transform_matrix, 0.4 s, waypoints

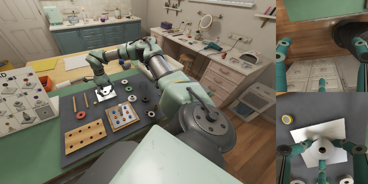R 571 -315 46, 0 0 -100, 41 -91 0, 56, tips 0 -35 147, 32 19 146, -31 18 146. L 366 356 261, 0 0 -100, 0 -100 0, 142, tips 0 82 147, 71 -41 147, -71 -41 147. Base. Head -51 45. Camera 76 -62 552, 44 -55 -71, -77 -63 0
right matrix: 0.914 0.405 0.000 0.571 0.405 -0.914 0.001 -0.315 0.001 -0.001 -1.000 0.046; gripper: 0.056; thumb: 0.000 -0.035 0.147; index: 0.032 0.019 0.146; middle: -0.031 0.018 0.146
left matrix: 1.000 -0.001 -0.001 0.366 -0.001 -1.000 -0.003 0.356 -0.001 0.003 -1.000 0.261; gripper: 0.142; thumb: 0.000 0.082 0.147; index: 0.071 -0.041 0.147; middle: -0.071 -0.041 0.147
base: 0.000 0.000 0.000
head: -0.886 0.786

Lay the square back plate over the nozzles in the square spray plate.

right matrix: 0.914 0.405 -0.004 0.569 0.405 -0.914 0.002 -0.315 -0.002 -0.003 -1.000 0.057; gripper: 0.037; thumb: 0.000 -0.020 0.142; index: 0.014 0.008 0.141; middle: -0.013 0.008 0.140
left matrix: 1.000 -0.001 -0.002 0.367 -0.001 -1.000 -0.002 0.355 -0.002 0.002 -1.000 0.261
